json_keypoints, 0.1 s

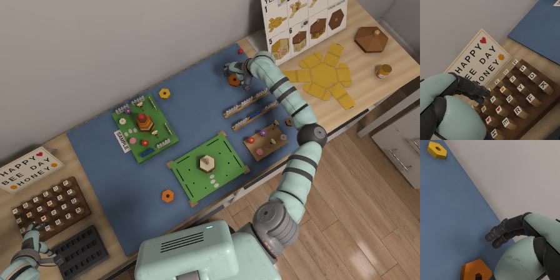R 622 -464 84, -2 3 -100, 96 26 -1, 64, tips 12 1 105, 20 77 105, 6 78 105. L 418 352 172, 0 0 -100, -100 0 0, 81, tips 13 10 103, 18 -89 104, 3 -89 105. Base. Camera 161 -66 1098, 27 -17 -95, -53 -85 0
{"right": {"points": [623.4, -466.7, 204.1, 580.9, -474.6, 84.5, 662.2, -452.4, 83.8], "thumb": [12.5, 0.7, 104.5], "index": [20.0, 77.4, 105.3], "middle": [5.6, 77.6, 104.9]}, "left": {"points": [418.1, 352.1, 291.7, 367.5, 352.3, 171.8, 468.1, 352.4, 171.6], "thumb": [12.7, 10.3, 103.3], "index": [17.8, -89.0, 104.3], "middle": [3.4, -89.5, 105.3]}, "base": [0.0, 0.0, 0.000]}

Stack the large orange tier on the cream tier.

{"right": {"points": [642.1, -485.5, 178.0, 599.8, -494.1, 58.4, 682.3, -477.6, 57.6], "thumb": [12.5, 0.8, 104.5], "index": [19.9, 77.0, 105.3], "middle": [5.6, 77.8, 104.9]}, "left": {"points": [418.2, 352.3, 291.6, 367.6, 352.3, 171.8, 468.2, 352.5, 171.4]}, "base": [0.0, -0.1, 0.000]}
